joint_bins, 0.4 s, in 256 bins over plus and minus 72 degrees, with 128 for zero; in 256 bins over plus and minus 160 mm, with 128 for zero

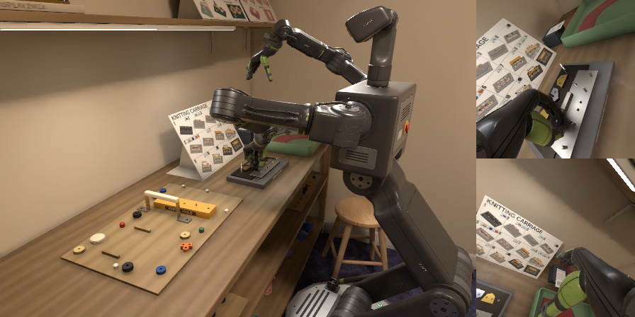R joints 112 36 -78 84 -102 92 -134, 563 -177 386, 0 0 -100, 100 0 0, 96, tips 15 -12 123, 21 106 124, 4 106 125, -13 107 122, -28 104 102. L joints 100 24 -119 114 47 -51 82, 445 9 52, -1 1 -100, -87 50 1, 19, tips 17 -31 124, 24 -64 125, 6 -65 125, -9 -40 59, -21 -40 54. Torso joints 383. Base. Camera -220 1031 574, 56 -74 -37, -80 -59 -1

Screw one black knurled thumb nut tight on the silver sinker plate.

128 128 128 128 128 128 128 255 128 128 128 128 128 128 128 128 128 128 128 128 128 128 128 128 128 128 128 128 129 127 49 130 140 131 128 124 129 128 122 130 128 128 128 128 128 127 128 128 128 128
